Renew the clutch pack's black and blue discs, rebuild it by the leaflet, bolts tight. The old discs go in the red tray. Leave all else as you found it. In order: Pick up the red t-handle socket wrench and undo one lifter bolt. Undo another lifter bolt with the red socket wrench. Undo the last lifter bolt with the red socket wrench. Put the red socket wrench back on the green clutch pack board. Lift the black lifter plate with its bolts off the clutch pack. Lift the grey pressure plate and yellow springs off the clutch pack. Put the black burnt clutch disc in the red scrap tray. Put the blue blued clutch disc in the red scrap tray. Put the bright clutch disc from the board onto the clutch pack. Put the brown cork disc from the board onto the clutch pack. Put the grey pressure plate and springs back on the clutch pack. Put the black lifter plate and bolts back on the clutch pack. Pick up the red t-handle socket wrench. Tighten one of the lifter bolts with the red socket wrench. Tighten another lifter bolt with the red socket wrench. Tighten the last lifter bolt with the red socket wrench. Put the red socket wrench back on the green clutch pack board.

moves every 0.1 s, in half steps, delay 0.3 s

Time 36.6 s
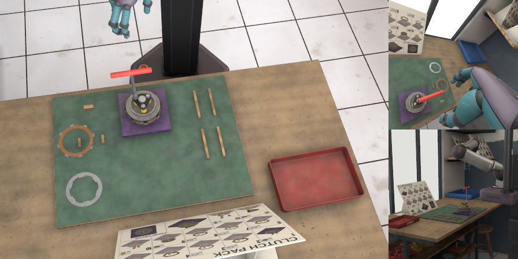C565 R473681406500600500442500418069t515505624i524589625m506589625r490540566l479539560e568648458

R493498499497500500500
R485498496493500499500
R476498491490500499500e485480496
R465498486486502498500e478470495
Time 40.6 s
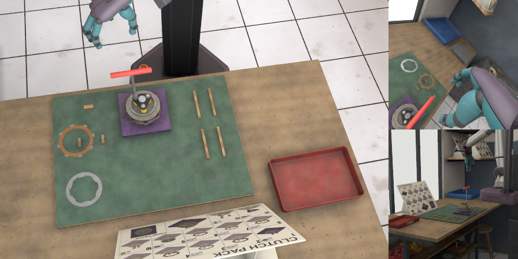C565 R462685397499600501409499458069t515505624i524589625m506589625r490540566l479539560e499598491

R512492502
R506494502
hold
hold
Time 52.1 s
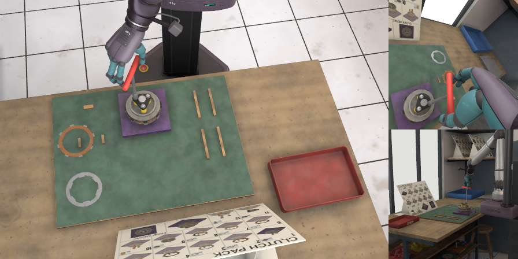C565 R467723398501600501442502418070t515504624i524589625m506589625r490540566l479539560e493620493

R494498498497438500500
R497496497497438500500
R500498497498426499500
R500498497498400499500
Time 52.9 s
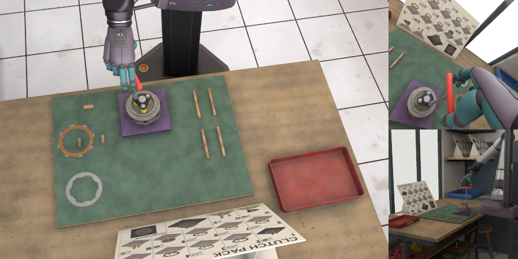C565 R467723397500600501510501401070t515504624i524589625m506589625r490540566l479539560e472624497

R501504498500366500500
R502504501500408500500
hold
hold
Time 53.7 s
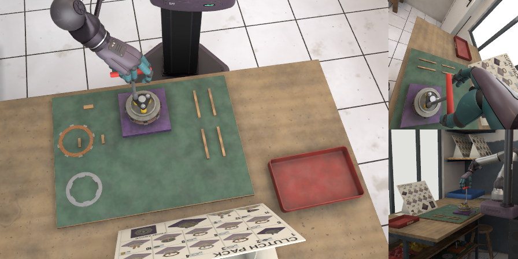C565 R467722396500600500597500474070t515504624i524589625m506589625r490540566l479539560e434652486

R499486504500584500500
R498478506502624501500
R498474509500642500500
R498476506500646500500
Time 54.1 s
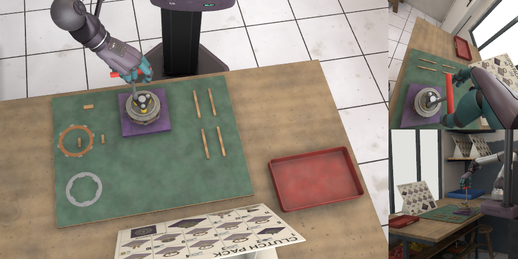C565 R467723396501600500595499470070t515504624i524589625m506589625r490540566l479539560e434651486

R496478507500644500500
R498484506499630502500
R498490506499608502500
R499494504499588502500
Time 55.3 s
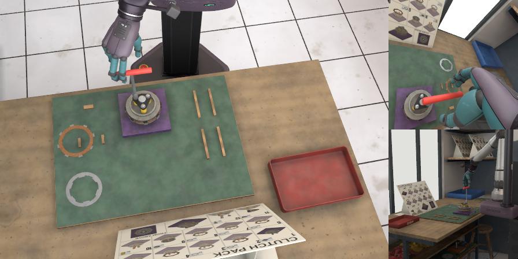C565 R467717398501600501451501413070t515504624i524589625m506589625r490540566l479539560e495620497

R502498501499614502500
R503498500499630502500
R504502501502642501500e441536375
R504512501502648501500
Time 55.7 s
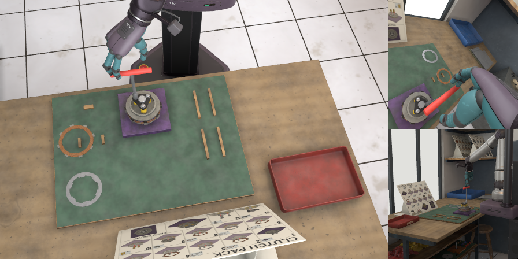C565 R467717398501600501414501449070t515504624i524589625m506589625r490540566l479539560e490621490

R505524504502616501500
R502534504502530501500
R499534504502442501500e500490528
R496524507501382498500e515470585
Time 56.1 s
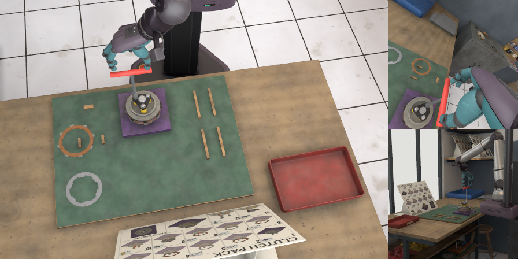C565 R467717398501600499401501514070t515504624i524589625m506589625r490540566l479539560e483625475

R496512505501358498500e530464611
R497504503500354500500e543466614
R497500500499360502500
R497498500499380502500
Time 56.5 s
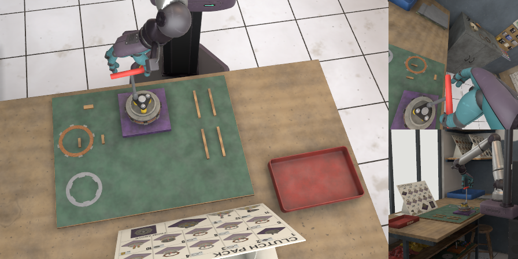C565 R467722398500600500400500508070t515504624i524589625m506589625r490540566l479539560e482625474

R497498500497400500500
R497498500497414500500
R496496499497422500500
R497496497497424500500e450506526
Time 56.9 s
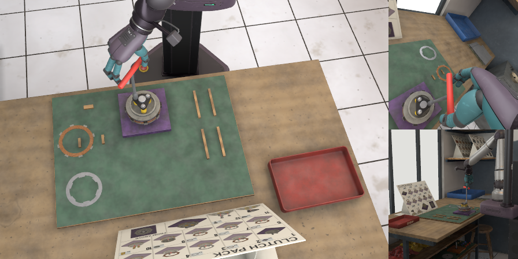C565 R467723398501600501423502436070t515504624i524589625m506589625r490540566l479539560e488621490

R495498496497424500500
R495496496497422500500
R495494496496418499500e344550539
R497494497496404499500e327572535
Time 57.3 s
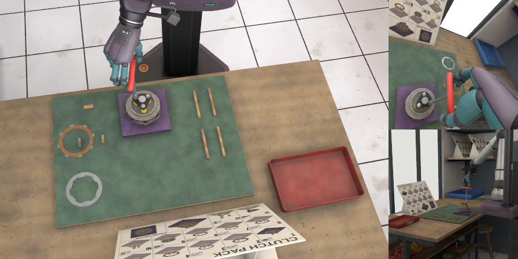C565 R467723398500600502461502408070t515504624i524589625m506589625r490540566l479539560e487621495

R498494496498388499500
R501496496498372499500e303632499
R501498496498360499500
R503500497498354499500
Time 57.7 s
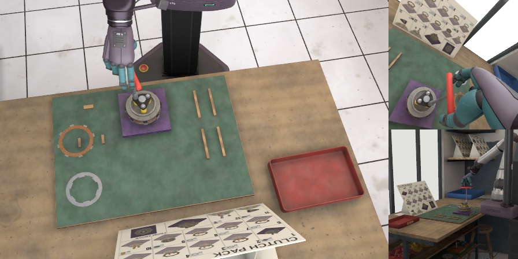C565 R466723397500600501506501400070t515504624i524589625m506589625r490540566l479539560e465627501

R504502498498352499500
R504502498498386499500
R503504500500432500500
R503502503
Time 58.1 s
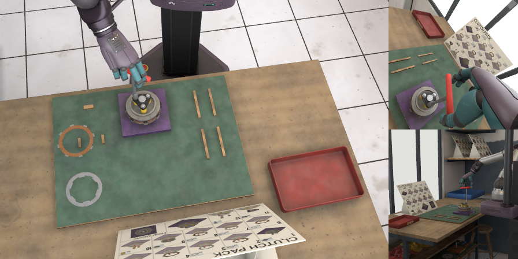C565 R467722396500600500572500431070t515504624i524589625m506589625r490540566l479539560e434649498

hold
hold
hold
R500490503500548500500
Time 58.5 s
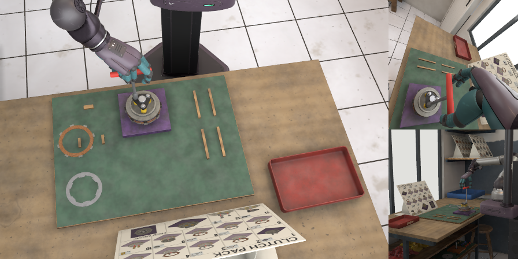C565 R467723396500600500596500474070t515504624i524589625m506589625r490540566l479539560e426662487

R499482504500594500500
R496476507500632500500
R498474509500644500500
R498478506498640499500e672350563
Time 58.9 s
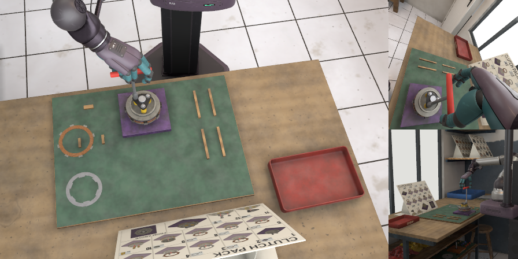C565 R467723396500600500595500470070t515504624i524589625m506589625r490540566l479539560e427661487

R498480506498632499500e697362532
R499484507497618500500e709384506
R500490506499604502500e702412484
R500496506499592502500
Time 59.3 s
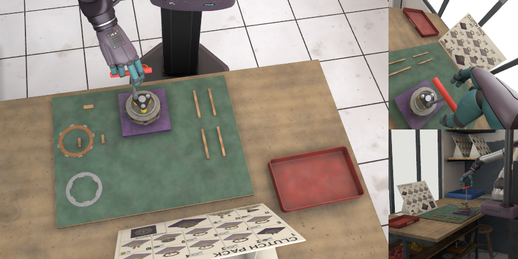C565 R466718397500600501549501413070t515504624i524589625m506589625r490540566l479539560e445639502

R502498504500586500500
R500496503500580500500
R502494504499578502500
R499494504499576502500
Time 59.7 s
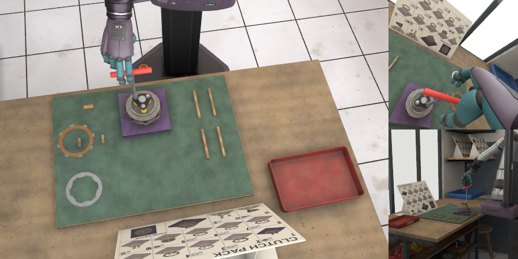C565 R466717397500600501489501401070t515504624i524589625m506589625r490540566l479539560e478622501

R499496504499578502500
R499496502499586502500
R499498502499600502500
R502498501499612502500
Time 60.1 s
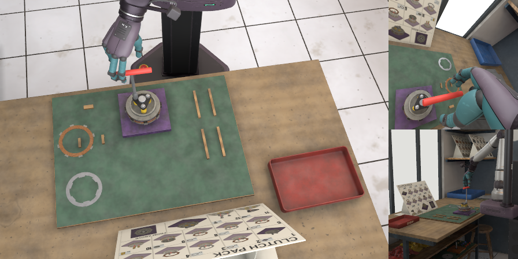C565 R467717398501600501447501415070t515504624i524589625m506589625r490540566l479539560e493620497

R502498501499628502500
R504500501500640503500
R504512501502648501500e443550363
R506522502503628503500e454552375
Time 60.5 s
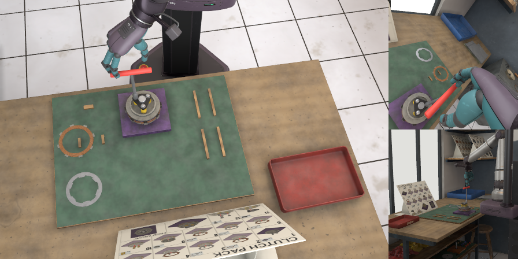C565 R467717398501600500412501453070t515504624i524589625m506589625r490540566l479539560e488621491

R503534503504548501500e473528438
R500536506503458500500e496496515
R496526507501390498500e517470579
R495512506500360500500e534460612
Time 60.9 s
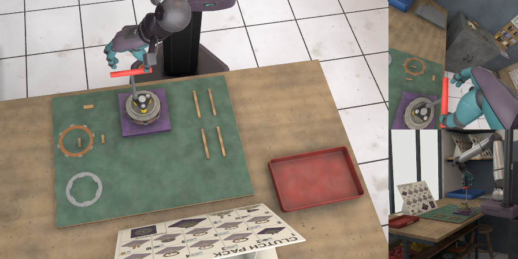C565 R467718398500600499404501529070t515504624i524589625m506589625r490540566l479539560e480627471

R497504503500352500500e547462618
R499502502500354500500
R499500502499372502500
R497498500497390500500
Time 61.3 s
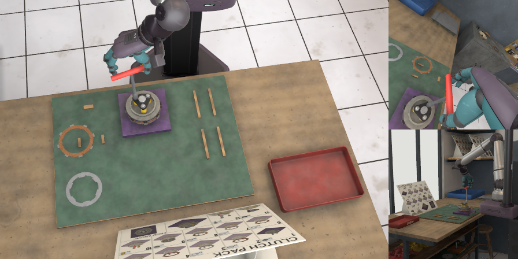C565 R467722398501600500400501492070t515504624i524589625m506589625r490540566l479539560e480625478

R498498499497404500500
R495498496497410500500e458506535
R494498495497412500500
R494496495496412499500
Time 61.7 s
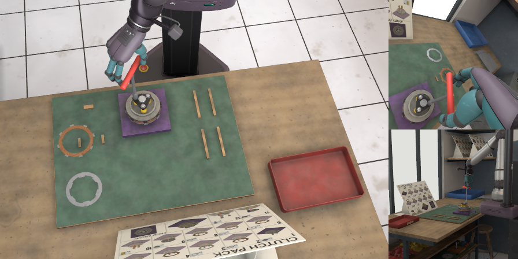C565 R467723398501600502433502426070t515504624i524589625m506589625r490540566l479539560e488621493

R495492496496408499500e325560547
R497492497496398499500e312584541
R498492496496386499500e317604522
R501496496497374497500e317632498
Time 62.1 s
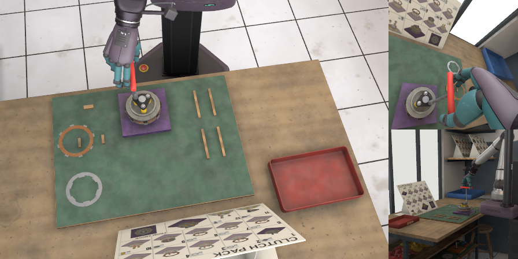C565 R467723398500600502477502403070t515504624i524589625m506589625r490540566l479539560e476623498

R501498496498364499500
R503500497498356499500
R504502498498352499500
R504502498500380497500
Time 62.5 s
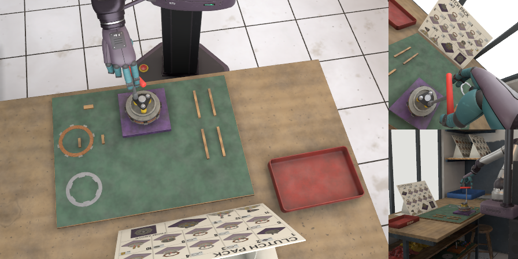C565 R466722397500600501537501407070t515504624i524589625m506589625r490540566l479539560e446638503

R503502500501424498500
hold
hold
hold
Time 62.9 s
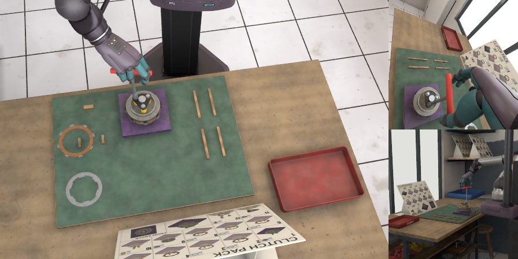C565 R467722396500600499592499460070t515504624i524589625m506589625r490540566l479539560e426662491

hold
R502492501499548502500
R500482503499594502500
R498476509500630500500
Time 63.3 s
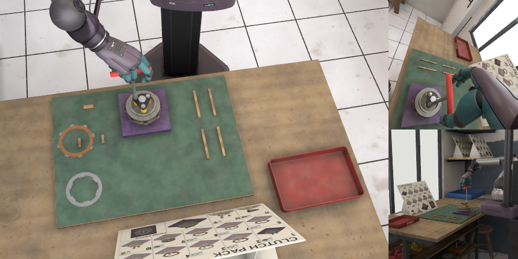C565 R467722396501600500597499474070t515504624i524589625m506589625r490540566l479539560e425665486

R498474509500640500500
R499478507500638500500
R499480504499630502500e691354537
R499484507497620500500e696380513
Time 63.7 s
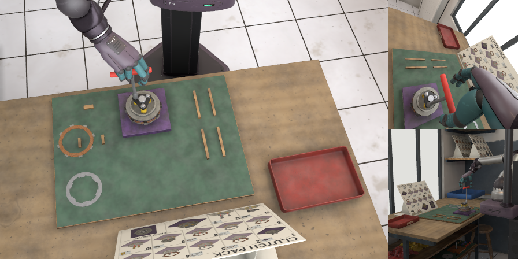C565 R466720396500600500580500439070t515504624i524589625m506589625r490540566l479539560e430654496

R500490506497606500500e685410494
R500496506498596499500e685430475
R502500504500592500500
R502498504500588500500
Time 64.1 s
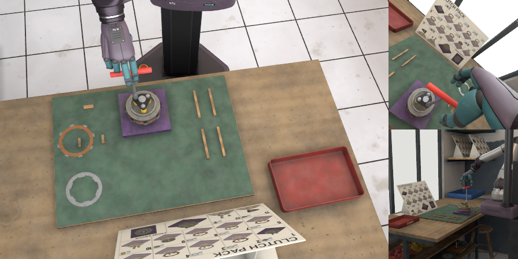C565 R466717397500600501509501400070t515504624i524589625m506589625r490540566l479539560e466626504

R502494504499584502500
R500492503499584502500
R499494504499586502500
R499496502499598502500e462508458
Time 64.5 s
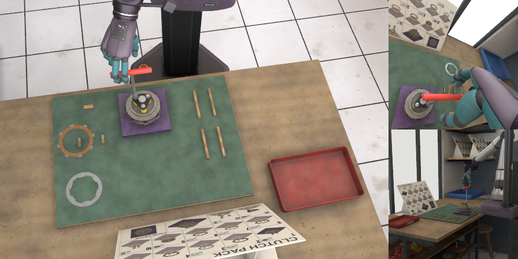C565 R467717398501600502464502407070t515504624i524589625m506589625r490540566l479539560e487621499

R500498503499610502500
R500498500497624503500
R503498500500638503500
R504506501502646501500e433548363
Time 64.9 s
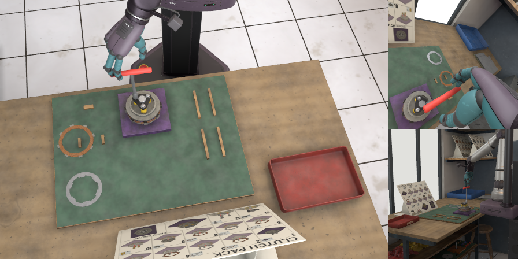C565 R467717398502600501425502434070t515504624i524589625m506589625r490540566l479539560e490620495

R506518502504648501500
R505530504504584501500
R502538504503492503500e486510483
R498532506502410501500e505478556
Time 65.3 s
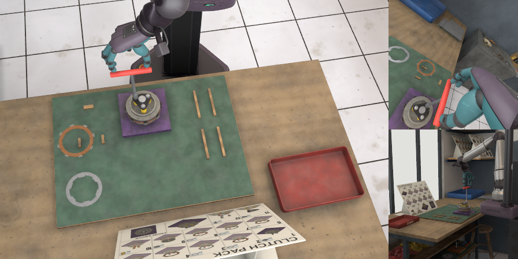C565 R467716398501600499400501501070t515504624i524589625m506589625r490540566l479539560e480625479

R495518506500368500500e523462603
R496506505501354498500e540458620
R499502502500352500500
R499500502500362500500
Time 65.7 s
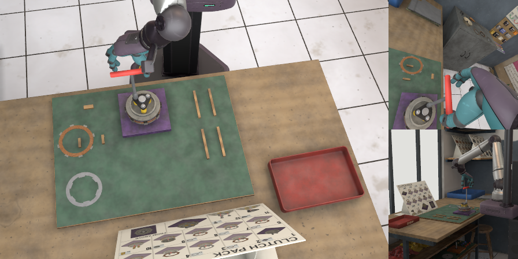C565 R467721398500600499402500519070t515504624i524589625m506589625r490540566l479539560e476628472

R499500502499376502500
R497498500497388500500e494498557
R495498496497392500500
R494496495496392499500
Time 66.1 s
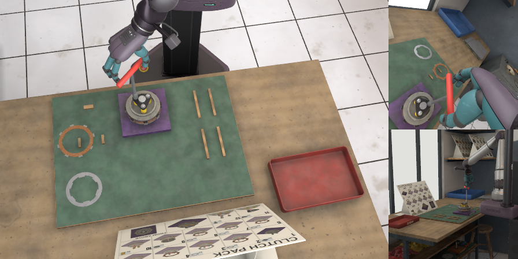C565 R467723398501600501418502442070t515504624i524589625m506589625r490540566l479539560e483622490

R492494494496390499500e313570555
R494490495494386498500e298596547
R497492495496382499500e307618528
R501494496496376499500e312644504
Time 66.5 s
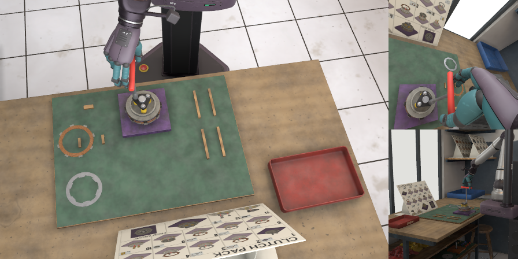C565 R467723398500600503468503405070t515504624i524589625m506589625r490540566l479539560e476623498

R504498495497368497500
R503498497497360497500
R503500497498354499500
R504502498498368499500
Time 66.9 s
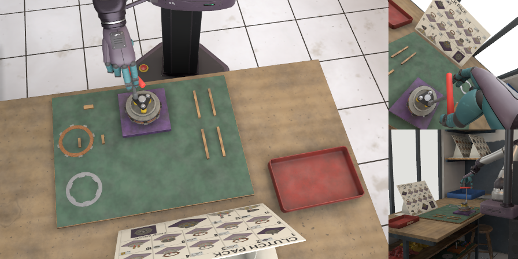C565 R466722397499600501540501409070t515504624i524589625m506589625r490540566l479539560e436647503

R504502498501410498500
R504500501501454498500
hold
R502498504
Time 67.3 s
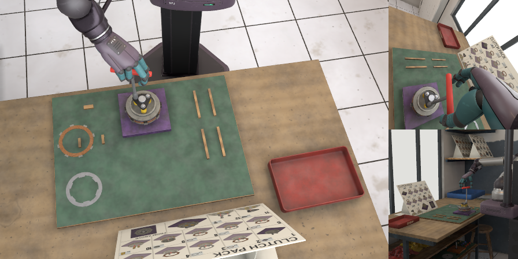C565 R467722396500600499589500455070t515504624i524589625m506589625r490540566l479539560e423666492

hold
R502498501500502500500
R500492503502538501500
R499484504500584503500
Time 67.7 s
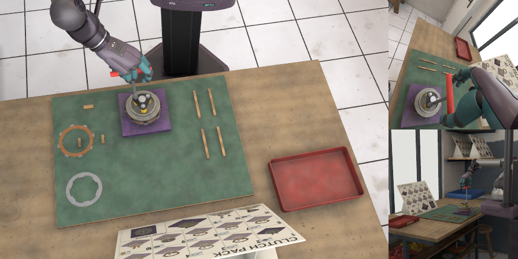C565 R467722396501600500597499474070t515504624i524589625m506589625r490540566l479539560e422670486

R498478506500622503500e562384607
R498476509499638502500e603352605
R499478507498636499500e639338580
R500480506498626499500e666340551
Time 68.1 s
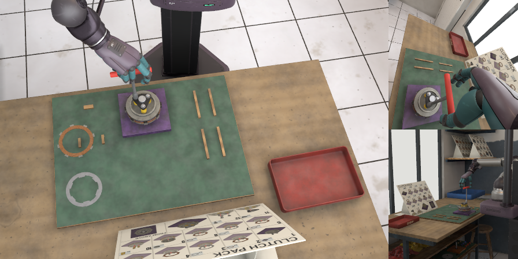C565 R467722396500600501591500458070t515504624i524589625m506589625r490540566l479539560e423666491

R500484506497616500500e694352521
R500488506497610500500e715372495
R500494506499606502500e723396473
R500498506500604500500
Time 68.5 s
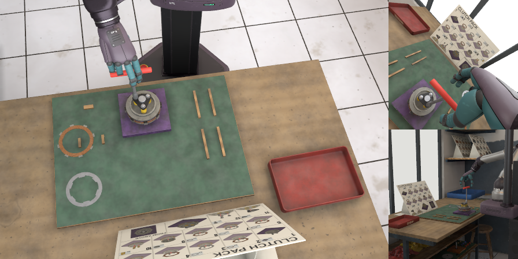C565 R466717397500600501530501404070t515504624i524589625m506589625r490540566l479539560e450635505

R502498504500600500500
R502494504497594500500
R502492504496592502500
R499492504497596503500
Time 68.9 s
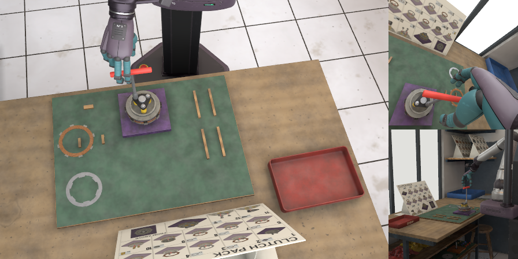C565 R466717398501600502470502404070t515504624i524589625m506589625r490540566l479539560e484621500

R499494502499606502500e451510446
R500498500499618502500
R500498500500630503500
R503502500500642503500
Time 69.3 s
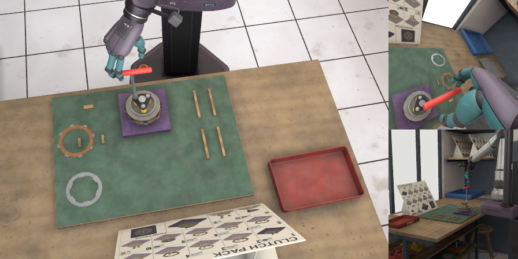C565 R467717398501600501431501427070t515504624i524589625m506589625r490540566l479539560e491620496

R504512501503648503500e439554358
R506522502504630501500e450556372
R503534503504548501500e472532437
R499536504503458500500e494498513
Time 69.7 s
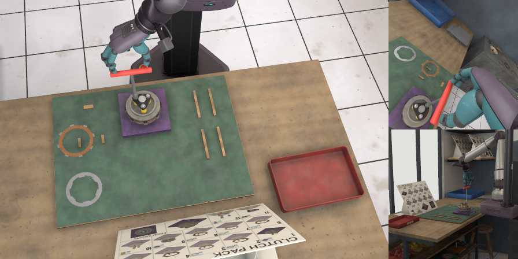C565 R467716398501600498400501499070t515504624i524589625m506589625r490540566l479539560e478625477

R496526507500390500500e514470580
R496512507500360500500e533458614
R497504503500350500500e546458622
R497502500502350501500
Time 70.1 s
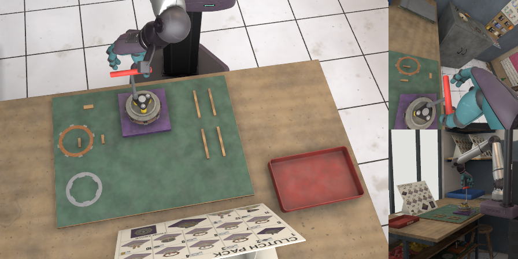C565 R467721398500600500404500528070t515504624i524589625m506589625r490540566l479539560e475629470

R497502500499362502500
R497500500499374502500e511492571
R497500497497384500500
R495498496496386499500
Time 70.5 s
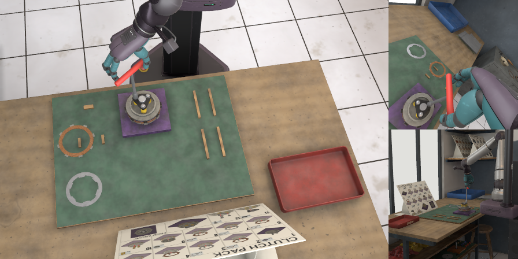C565 R467722398501600501413502452070t515504624i524589625m506589625r490540566l479539560e481622488

R494494495496388499500e318568559
R494490495494386498500e296596553
R495490496494384498500e306616535
R498494496496380499500e314642511
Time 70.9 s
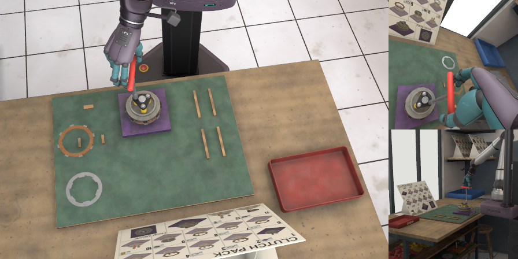C565 R467723398500600503463503407070t515504624i524589625m506589625r490540566l479539560e476623498

R501496496497370497500
R504498495498362499500
R504500495498356499500
R505502497498358499500
